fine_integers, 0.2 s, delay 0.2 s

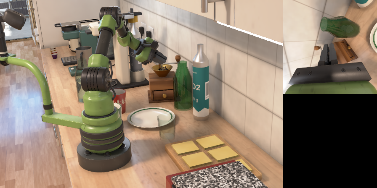R 454 -7 209, 53 -60 -59, -74 0 -67, 3. Camera -893 -658 653, 81 46 -37, 47 -88 -7
45433,-734,20900,-16796,21771,-13846,331

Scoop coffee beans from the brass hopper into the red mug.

44724,-583,20106,-15673,22151,-13473,37
